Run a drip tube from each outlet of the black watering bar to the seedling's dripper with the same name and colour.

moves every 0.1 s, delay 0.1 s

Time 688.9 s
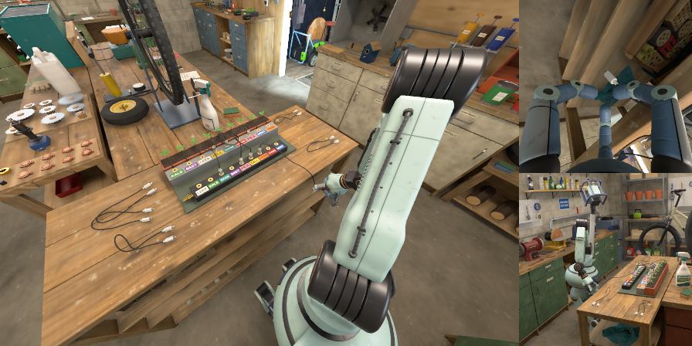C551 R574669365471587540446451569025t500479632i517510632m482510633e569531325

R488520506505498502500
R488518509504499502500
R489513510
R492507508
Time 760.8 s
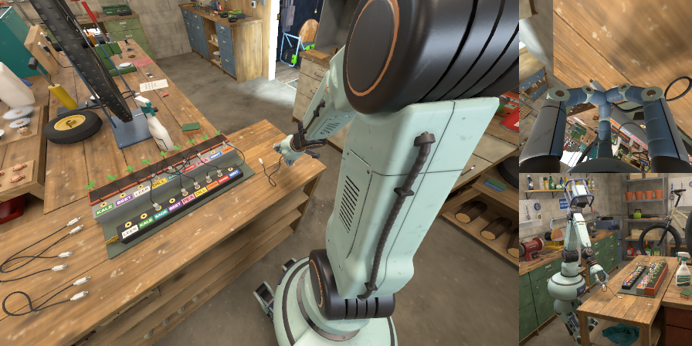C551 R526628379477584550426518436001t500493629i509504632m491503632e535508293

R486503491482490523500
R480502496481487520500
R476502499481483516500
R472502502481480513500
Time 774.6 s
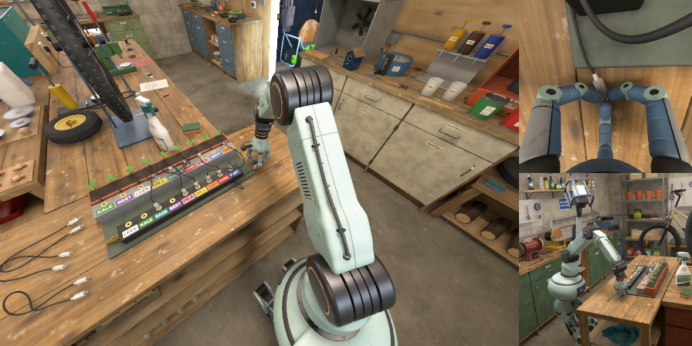C551 R501655392489597478491521597009t500486627i509505631m489506630e522542337

R522503516
R520501515t500501501i497499499m501499500
R520500515t500502500m501499501
R519500514t500502500
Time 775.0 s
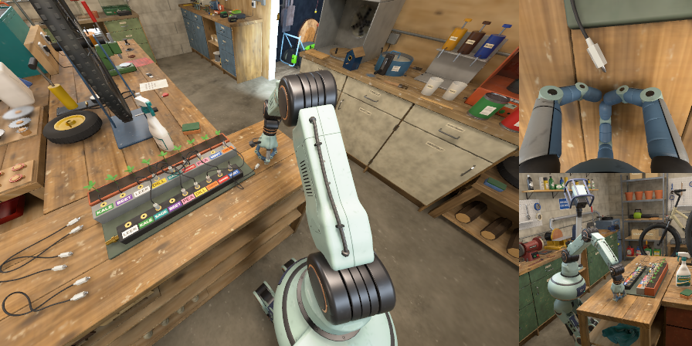C551 R510655398489597478491521597004t500486630i505503629m490505629e526546341

R513500510t500502500m502499500
R505500504t500502500
Rt500502500
Rm502499500
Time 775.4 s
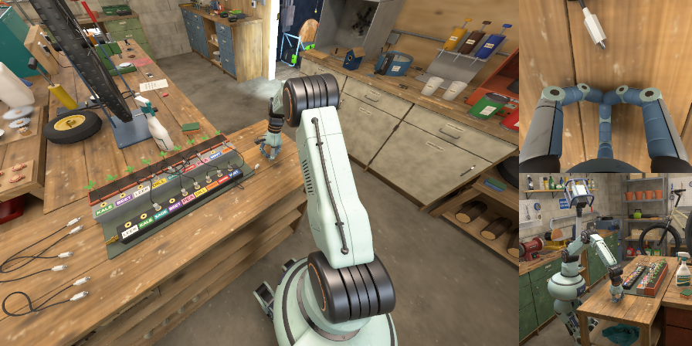C551 R513655401489597478491521597002t500488630i505503629m491505630e528547342

Rt500500501i501501500m501500500
Rt500496501i506504501m497503501
Rt500492502i511507503m492505502
Rt500492502i511507503m491505503
R500500500m491505503
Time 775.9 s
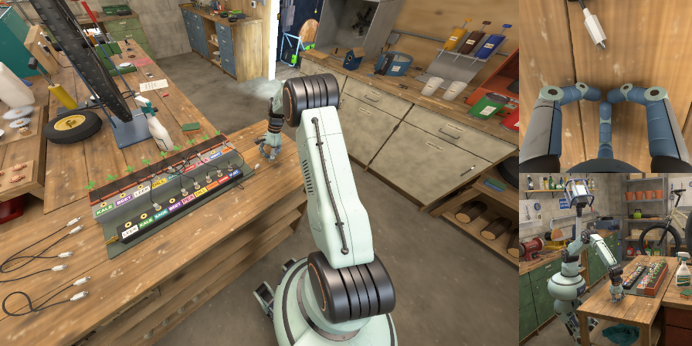C551 R513655401489597478491521597014t500483632i512507631m488507631e528547342

Ri504502501m493504503
Rt500499500m494504502
Rm494504503
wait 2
R501497501
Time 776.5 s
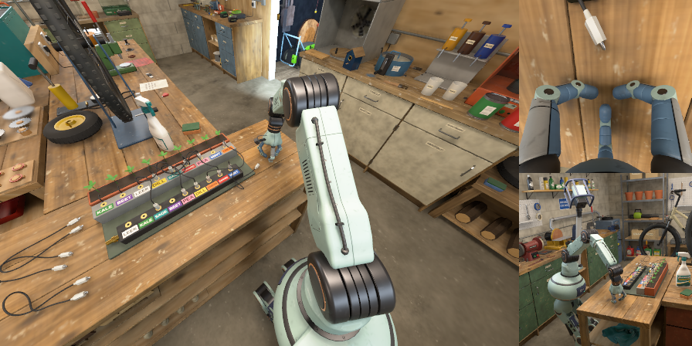C551 R513655401490597478491521597024t500480633i517510633m483510631e527547342

R501490500m495504503
R500483500501503502500m498501502
R500478499504508505500m502499499
R501479499507515508500m504498499
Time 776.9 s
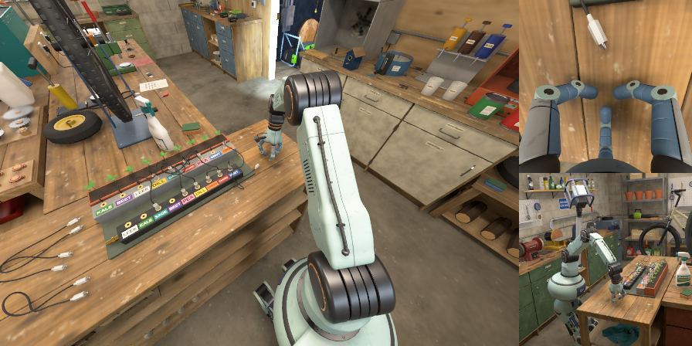C551 R513651401488597479493520598028t500479633i517510633m478513634e528545340

R501486498509521510500
R501492498510524510500
R500494497511525509500m501499499
R499495497511526507500
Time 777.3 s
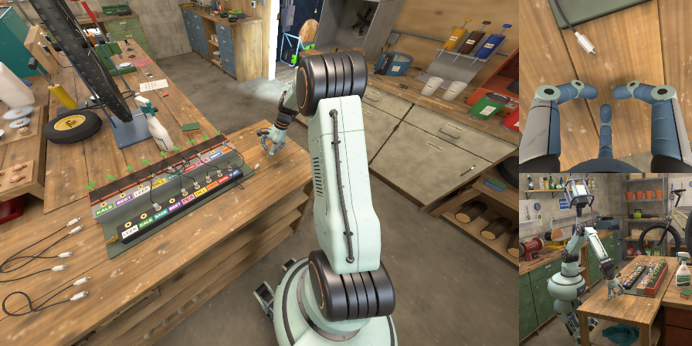C551 R513644401470595500524507597025t500479633i517510633m482511633e533531329

R498495496510526505500
R497496496510526504500
R496496495510527503500
R495496494509527501500
